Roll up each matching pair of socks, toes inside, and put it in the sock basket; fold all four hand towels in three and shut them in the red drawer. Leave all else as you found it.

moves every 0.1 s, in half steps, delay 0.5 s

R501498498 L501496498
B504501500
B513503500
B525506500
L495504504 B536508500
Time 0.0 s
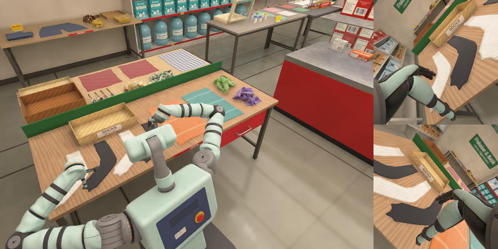C540 R456714485500600500435500576081t513490603i518589604m503590605e543685486 L375732413500600500565500424081t513510603i518411604m503410605e361707328

B545510499
R497498501 B551512499
B555513500
B554512500
B550511500
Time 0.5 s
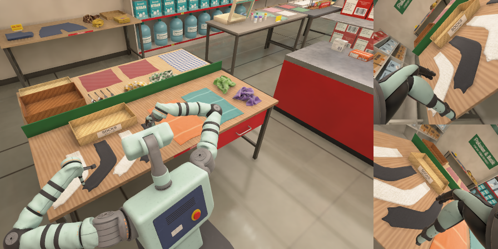C540 R451714490500600500435500576081t513490603i518589604m503590605e538685489 L369732417500600500565500424081t513510603i518411604m503410605e357708332

B544510500
B535508500
B524505499
B511502500
hold
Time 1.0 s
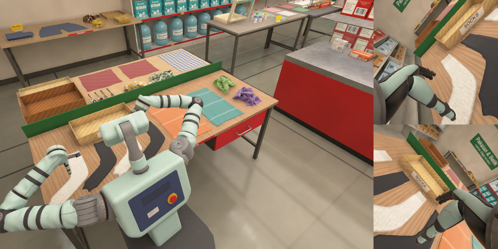C540 R426715508500600500435500576081t513490603i518589604m503590605e516685506 L345733435500600500565500424081t513510603i518411604m503410605e334707349

hold
hold
hold
hold
hold
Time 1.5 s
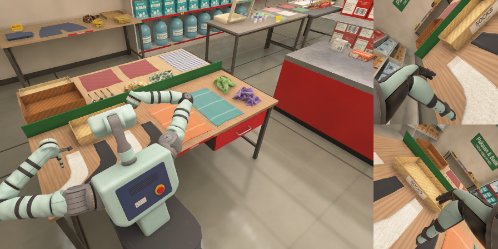C540 R415715516500600500435500576081t513490603i518589604m503590605e503685516 L334733444500600500565499424081t513510603i518411604m503410605e320707359

hold
hold
hold
R498500503t500501501i500499501m500498500 L513498502500504500500t500499500i500501500m500502500
R493502507t500507501i500493501m500493500 L530498506500510500500t500493501i500507501m500507500
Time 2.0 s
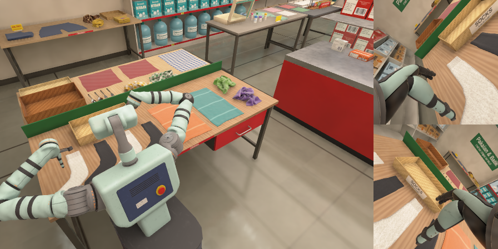C540 R415715516500600500435500576081t513490603i518589604m503590605e502685516 L334733444500600500565499424081t513510603i518411604m503410605e321708359

R488506511t500511501i500488501m500488500 L545498509500516500500t500489501i500512501m500512500
R485510514t500514501i500489500m500488500 L557498509500520500500t500486501i500514501m500512500
R483516518t500512500i500494499m500488500 L565500510500524500500t500487500i500512500m500512500
R482520519t500505500i500494499m500495500 L570504514500526500500t500496500i500502500m500501500
R482522519t500504500i500497500m500495500 L570506514501526498500t500485500i500509500m500506500
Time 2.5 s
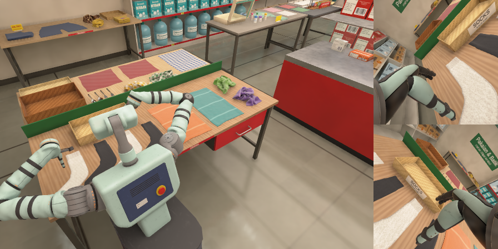C540 R415715516500600500435500576081t513490604i518588605m503589605e502685516 L336732444500600500563500422081t513510603i518412605m503411605e321707359

R483524518i500496500m500497500 L569506513501526498500t500498500i500502500m500503500e505528547
R484526516t500507500i500499500m500498500 L567510512500528500500t500489499i500507499
R484528516t500501500i500499500m500499500 L564512512500528500500t500504500i500498500
R483532515t500505500i500497500m500498500 L563512514501526498500i500498500m500501500
R484534513t500498500i500499500m500499500 L561514513501526498500
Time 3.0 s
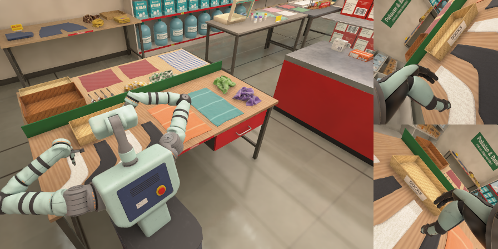C540 R410719521500600500435501576056t513506605i518573605m503574605e499688518 L353734447500600500546500411056t513494605i518427606m503425605e320709368

R487534513 L560516512500528500500
R488536511 L558518510500528500500e518542541
R488538511t500499500 L555520511501526498500e520546538
R488540511 L554520510501526498500e522544535
R488540511 L551520510500526500500e525542531
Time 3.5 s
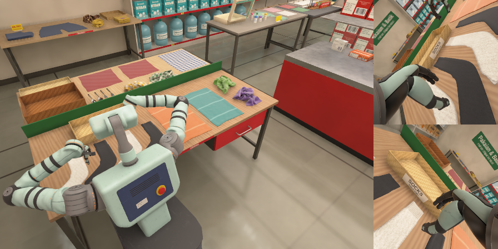C540 R405728526500600500435501576048t513510605i518570606m504571605e495692519 L370737452500600500521500402048t513490605i518430606m503429605e322715381

R490542510 L551522510500526500500
R492542509 L551526510501528498500
R490542508 L548528511501526498500
R491546506 L545534509500522500500
R494550506 L542544509500516500500
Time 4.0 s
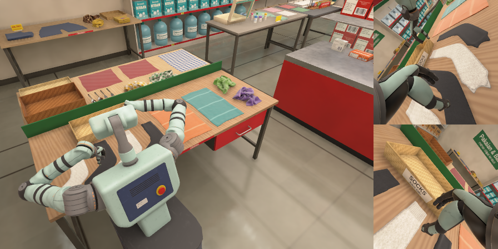C540 R401740530500600500435501576050t513508605i518570606m504570605e492699520 L386743455500600500496500400050t513492605i518430605m504429605e326725392

R495552504 L538548509501512498500
R495548504 L530550506501512498500e531556494
R496538502 L522542503500510500500e526548491
R497526501 L516528501500506500500
R498510499 L510512500
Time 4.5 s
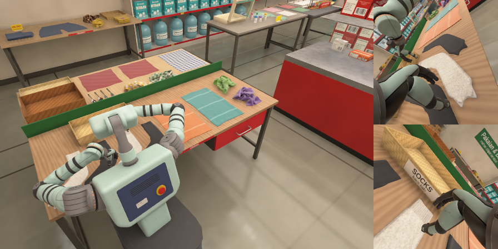C540 R399753533500600500435500576050t513508605i518570606m504570605e489705520 L399753459500600500473499404050t513492605i518430605m504429605e334736400

hold
hold
hold
hold
hold
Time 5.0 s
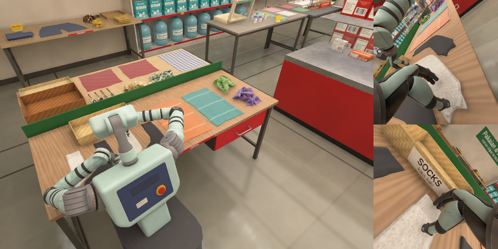C540 R397764534500600500435500576050t513508605i518570606m504570605e488712520 L405764461500600499465499407050t513492605i518430605m504429605e341747400

R501494496 L499496497
L501494496
R501494498
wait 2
L500498500
R501502498 L500502500
R501506498 L503506499
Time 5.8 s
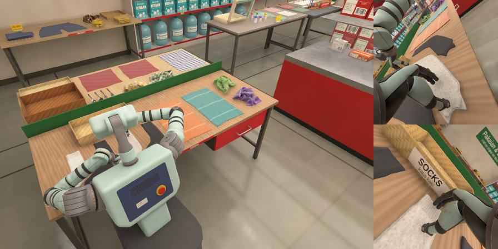C540 R397764534500600500435500576050t513508605i518570606m504570605e487712520 L405764461500600499465500406050t513492605i518430605m504429605e341748399

R501508498 L504510501
R501508498 L502510501
R501506498 L501506498
R499502497 L501502498
R499500497 L501502498
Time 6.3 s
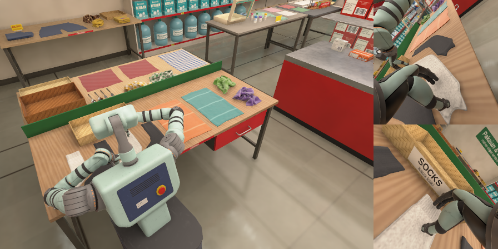C540 R397765534500600500435500576050t513508605i518570606m504570605e488712520 L405765461500600500465500406050t513492605i518430605m504429605e341748399

R501500498 L501502498
R501502498 L501502498
R501502498 L499504497
R499502497 L499504497
L501504498
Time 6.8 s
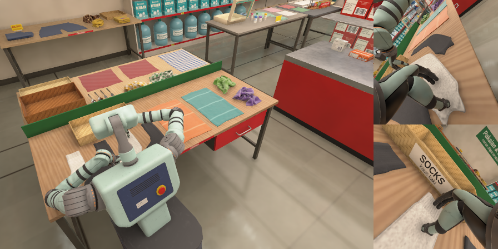C540 R397767534500600500435500576050t513508605i518570606m504570605e487714520 L406767461500600499465500406050t513492605i518430605m504429605e342750399

R501502498m500501500
hold
hold
Rt500505500i500495500m500495500 Lt500496500i500505500m500505501
Lm500505500
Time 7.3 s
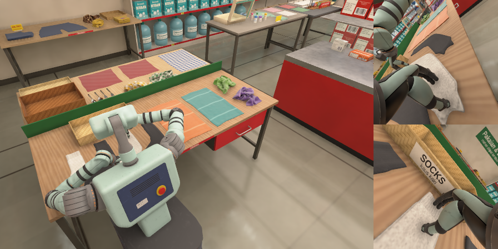C540 R397768534500600500435500576050t512508605i518570605m503570605e487714520 L406768461500600500465500406050t513492605i518430605m503430605e343751398

hold
Rt500505500i500495500m500495500 Lt500496500i500505500m500505500
R501500498i500495500m500495500 L499504497i500505500m500505500
Rt500504500i500495500 Lt500496500i500505500
Rt500504500i500494500m500496501 Lt500496500i500505500m500505500
Rt500505500i500494500m500496501 Lt500496500i500505500m500505500
Rt500505500i500494500m500495500 L499502497t500495500i500505500
Rt500505500i500494500m500494500 Lt500495500i500505500m500505500
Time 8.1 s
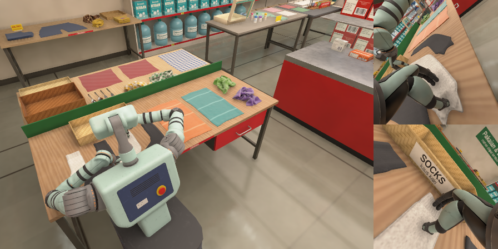C540 R398768534500600500435500576043t512511605i517567606m503566605e487714520 L406768462500600500465500406044t512490605i518433605m503434605e343751398

Rt500506500i500494500m500494500 Lt500495500i500506500m500505500
Ri500494500m500495500 L499504497t500494500i500506500m500505500
R501500498t500507500i500494500m500495500 Lt500494500i500506500m500505500
Rt500507500i500493500m500495500 Lt500494500i500507500m500505500
Rt500508499i500493499m500495500 Lt500494500i500507500m500505500
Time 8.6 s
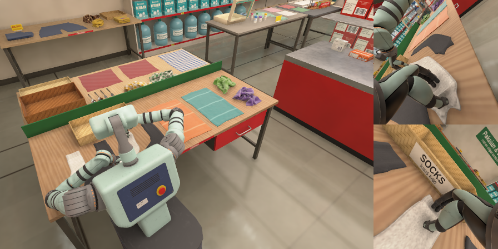C540 R398768534500600500435500576032t513515605i517559606m503559605e487714520 L406768461500600500465500406035t512486605i517438605m503440605e343751398

Rt500508499i500493499m500495500 Lt500494499i500502499m500505500
Rt499508499i500493500m500495500 Lt500493500m500505500
Rm500495500 L499504497t500494500m500505500
Rt499507499i500495499m500495500 Lt500495500m500505500
R500502500t500507500i500494499m500495500 Lt500494500m500505500
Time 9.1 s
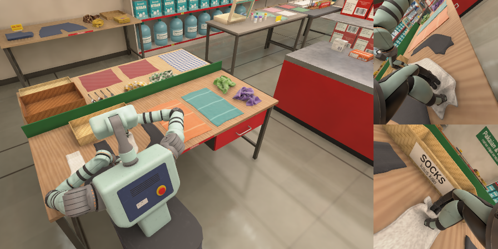C540 R398768534500600500435500576019t513520605i517551606m503551605e487714520 L406768462500600500465500406023t512480605i517443606m503446605e343751398

Rt500507500m500495500 Lt500494499i500499500m500506499
Rt500504499i500499500m500498500 Lt500494499m500500499
Rt501518494i499491496m500494497 L499504497500500500500t501494499
R501502498t503530488i498483492m501490495 Lm500499500
Rt504537481i497478487m501488493 Lt501496500
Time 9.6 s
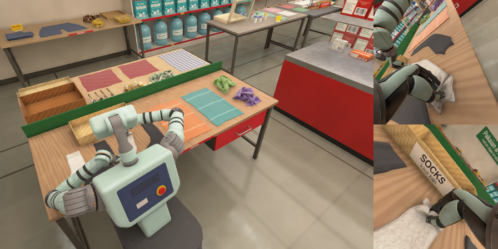C540 R398768534500600500435500576005t513526605i517543606m504544605e487714520 L406768462500600500465500406011t512472605i517445605m503452606e343751398

R500500500 Lt500496500m500500501
Lt500495500
L501504498t500494499
Lt501488495i500507498m501505498
Lt503477488i500514496m501509496
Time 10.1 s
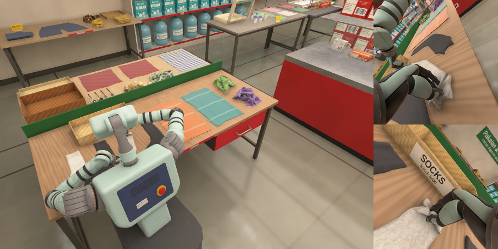C540 R398768534500600500435500576000t513528605i518541605m503540605e487714520 L406768461500600500465500406005t512466604i517444605m503453605e343751398

Lt505469481i500520492m501512494
R500502500
Lt504471483
R501500498 Li498516494
hold
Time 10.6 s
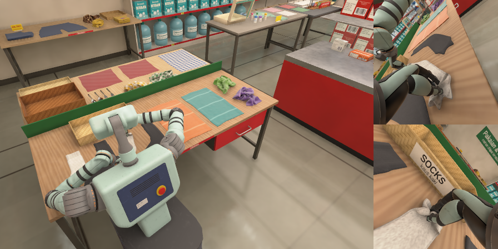C540 R398768534500600500435500576000t513529605i518541605m504539605e487714520 L406768461500600500465500406002t512463605i517445605m503453606e343751398

hold
hold
Li498516493
hold
hold
hold
R500502500
hold
hold
R500500500
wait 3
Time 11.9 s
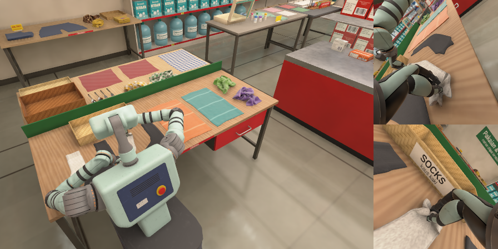C540 R398768534500600500435500576000t513529605i518541605m504539605e487714520 L406768461500600500465500406000t514461604i518448604m504454605e343751398

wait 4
R500502500
hold
hold
R505490496 L503492502
R507478493 L506480506
R508462491 L506462509
R509448487 L506446509
R503436488 L502434504
R497428491 L495428497
R489420488 L488422489
R482420483 L484420484e476438510
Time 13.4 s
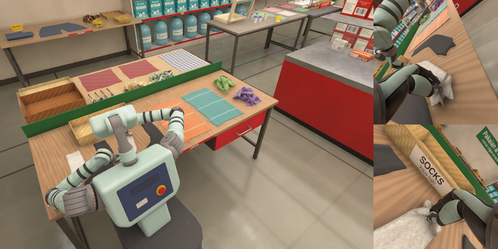C540 R398765533500600500435500576000t513530605i518541605m504539605e488713520 L406765463500600500465500406000t514460604i518448604m504454605e343749400

R479432481 L480432479e477450499
R477448477 L477448477e475462488
R475468476 L474468478e477480477
R474486475 L474486475
R471494471 L471494471
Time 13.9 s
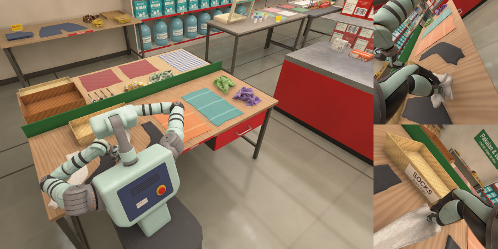C540 R398746530500600500435500576000t513530605i518541605m504539605e488703521 L405747463500600500465500406000t514460604i518448604m504454605e338734408

R468494469 L470496470
R466494465 L466496465
R464496461 L464496461
R460496459 L460496459e481510436
R458496455e447486489 L458496455e486522435
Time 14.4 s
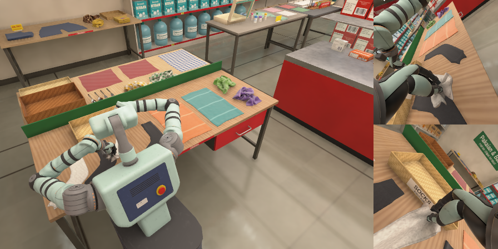C540 R391737524500600500435500576000t513530605i518541605m504539605e481697520 L398737457500600500465500406000t514460604i518448604m504454605e332725404

R457496454 L461496457e521584469
R457496454 L475498473e549614509
R472496469 Le539568517
hold
R502496497 L504496501
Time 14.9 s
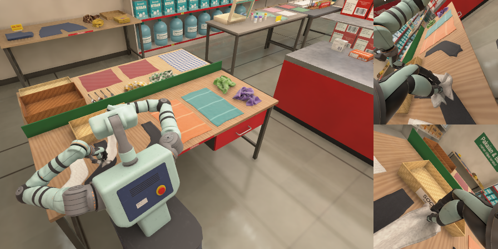C540 R380736514500600500435500576000t513530605i518541605m504539605e469696519 L388737447500600500465501406000t514460604i518448604m504454605e326725389

hold
hold
hold
R502498501
R503498502 L503498499
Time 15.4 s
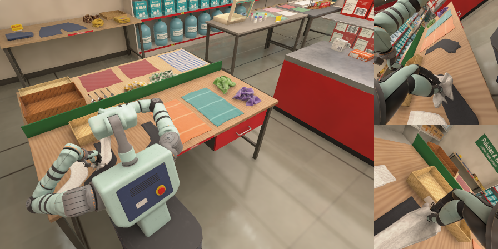C540 R373736506500600500435500576000t513530605i518541605m504539605e459693515 L383737442500600500465500406000t514460604i519448604m504454605e332741386

hold
hold
R501498498
R495498497 L495498497
R487500494e485496494 L486498493
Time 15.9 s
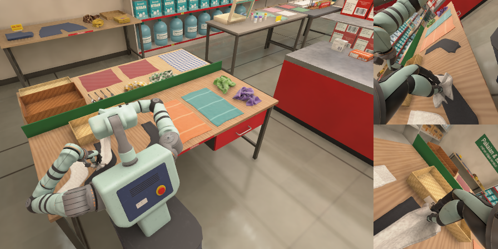C540 R373736506500600500435500576000t513530605i518541605m504539605e458694515 L383737442500600500465500406000t514460604i519448604m504454605e331741387

R480500491e478490490 L477500487
R475500488e472496488 L470500484
R468502486 L464502483
R466506486 L460506480
R464506485 L459506479e508524460
R466508482e463502480 L460508480e511524462
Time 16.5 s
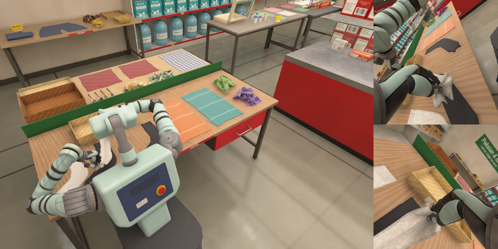C540 R371737506500600500435500576000t513530605i518541605m504539605e457693515 L382737441500600500465500406000t514460604i519448604m504454605e331741385

R466508482e464496478 L463508480e511522462
R467508480e464500478 L464508478e512520465
R467510480 L464510478
R469510481 L465510476
R471510478 L468510476
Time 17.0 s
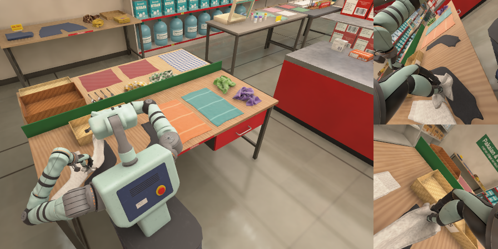C540 R362739503501600500435501576000t513530605i518541605m504539605e448693511 L371739436500600500465500407000t514460604i519448604m504454605e332746374

R471512475 L468512476
R471512475e466502472 L469514474e521522473
R471514475e467502470 L469514474e521522476
R472516474 L469516474e520520475
R470518473 L469518474e522518474
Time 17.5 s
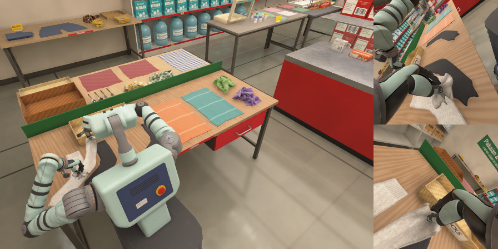C540 R352742497501600500435501576000t513530605i518541605m504539605e439693505 L360742430501600500465500407000t514460604i519448604m504454605e335751362

R471520475 L471520475e523518477
R472522476 L474522475e525520481
R475526476 L476524479
R476526479e473512465 L475524480
R476526482 L476528482
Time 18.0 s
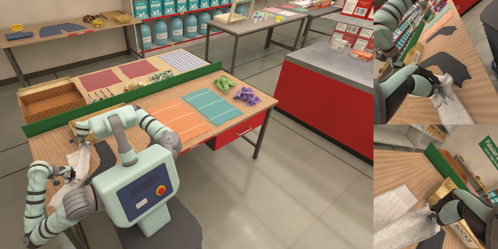C540 R344747490501600500435500576000t513530605i518541605m504539605e430694497 L351747423500600500464501407000t514460604i519448604m504454605e340756353

R477528484 L478530483
R480530487 L480530487
R485528490 L482528490
R490520493 L487520494e520516509
R493514496 L493514496e515514510
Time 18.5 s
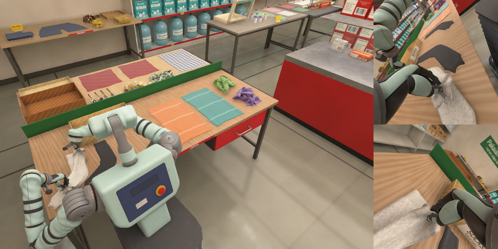C540 R335754484501600500435501576000t513530605i518541605m504539605e422699488 L343754417500600500465500406000t514460604i519448604m504454605e347761348

R498506496 L498506496e507508507
hold
hold
hold
hold
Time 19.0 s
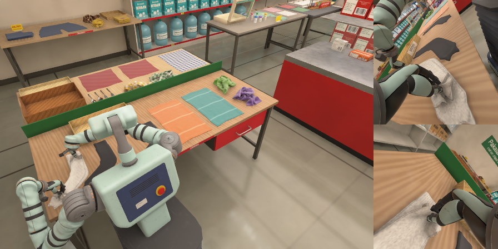C540 R329763481501600500435500576000t513530605i518541605m504539605e417705480 L337762414501600500465500407000t514460604i519448604m504454605e354766346

hold
R506496499
L504494501
R504494501
hold
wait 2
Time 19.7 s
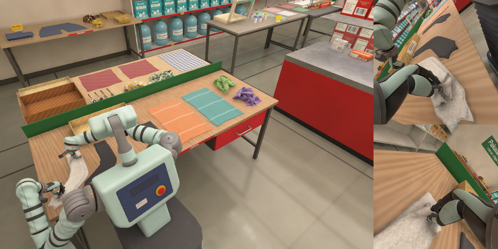C540 R329764480500600500435500576000t513530605i518541605m504539605e417706479 L336764413500600500465500406000t514460604i519448604m504454605e355767347

R504500501 L503500499
R506502499 L503502499
R506502499 L504502501
R507504500 L504504501
R507506500 L506506499
R506506499 L506506499
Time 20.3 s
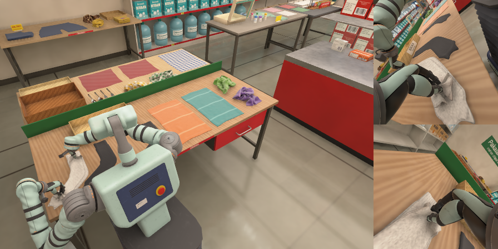C540 R329764480500600500435500576000t513530605i518541605m504539605e417705479 L337763413500600500465500406000t514460604i519448604m504454605e355767347

R506504499 L504504501
R504502501 L504502501
R504500501 L503500499
hold
hold
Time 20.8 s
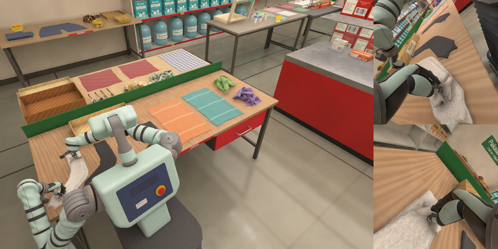C540 R330766480500600500435500576000t513530605i518541605m504539605e417706480 L337765413500600500465500406000t514460604i519448604m504454605e356769347

hold
R502498501t504530486i497482491m500493496 L501496498t502476487i498513495m500508496
R501498503t501509496i500502499m499509500 L501496496t500498497i499500499m499494500
R502498504t500484500i500524501m499529502 L502498494t499524501i499485501m499479501
R501498506t500474500i500529501m500531502 L501498496t499531501i500480501m500474500
R499498504t500471499i499527499m501523499 L501496496t499534501i500479501m500477500
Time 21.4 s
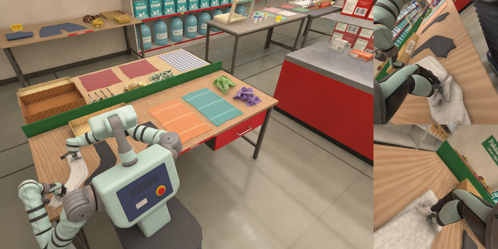C540 R330767480500600500435500576000t513530605i518541605m504539605e417707480 L338767413500600500465500406000t514460604i519448604m504454605e358769347

R501496503t500476498i499522497m501515498 L501496496t499520500i500489500m500488500
R501496503t500484497i499509499m501510498 L501496496i500497500m500496500
R499496504i500503500m500505499 L501496496
Rt500500501i500496501m500499500 L499496494
R501496503t500512502i500492500m500495500 L499496494
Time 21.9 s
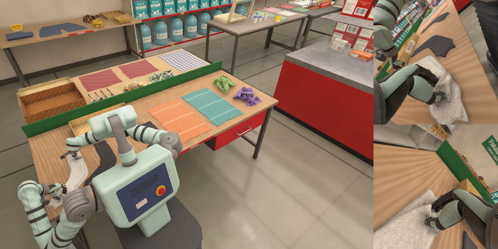C540 R329767481500600500435500576036t513515605i518562607m503565607e417707479 L337767412500600500465500406035t513481605i517433606m503434606e358769346

R499496504t501522501i500487500m500492500 L501498496t500499500
R501496506t501529498i500484498m500491499 L502498494
R502496504t501521498m500492499 L502496494
R501496503t500511498i500491499m500492499 L501496496
R501496503t500502499m500493500 L501498496
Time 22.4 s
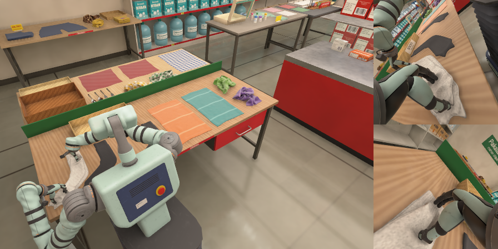C540 R328767482500600500435500576064t513497603i517573605m504574605e417708478 L337767411500600500465500406056t512495605i518427606m503426605e358769345

R502498504t500498501i500498501 L501498496
R501498503t500497501m500496501 L501496496
R501496503t499497501 L501496496
Rm500498501
Rm500498500
